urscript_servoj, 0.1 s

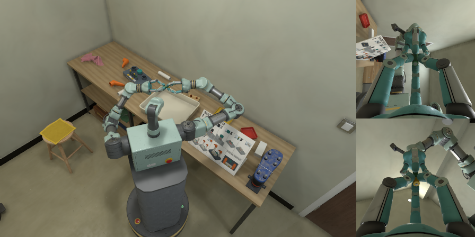R joints 81 84 -61 124 -40 46 39, 403 -209 422, 32 93 -16, -92 35 18, 7, tips 0 -10 146, 11 6 146, -11 6 146. L joints 61 5 -41 93 -74 64 -23, 416 -173 417, -37 -91 17, 65 -12 75, 11, tips 0 13 147, 12 -7 148, -12 -7 148. Torso joints 346. Base. Camera -710 156 1429, 61 -25 -75, -32 -95 5
servoj([1.4150, 1.4721, -1.0667, 2.1622, -0.7000, 0.8015, 0.6864]) # right
rq_move(242) # right
set_thumb([0.000, -0.010, 0.146]) # right
set_index([0.011, 0.006, 0.146]) # right
set_middle([-0.011, 0.006, 0.146]) # right
servoj([1.0571, 0.0829, -0.7181, 1.6256, -1.2912, 1.1183, -0.4049]) # left
rq_move(235) # left
set_thumb([0.000, 0.013, 0.147]) # left
set_index([0.012, -0.007, 0.148]) # left
set_middle([-0.012, -0.007, 0.148]) # left
set_torso([0.346])
set_base([0.000, 0.000, 0.0000])

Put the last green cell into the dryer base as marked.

rq_move(233) # right
set_thumb([0.000, 0.009, 0.135]) # right
set_index([-0.016, -0.008, 0.127]) # right
set_middle([0.014, -0.008, 0.127]) # right
rq_move(255) # left
set_thumb([0.000, 0.006, 0.142]) # left
set_index([0.001, 0.000, 0.140]) # left
set_middle([-0.001, 0.000, 0.140]) # left
set_base([0.000, 0.000, -0.0003])
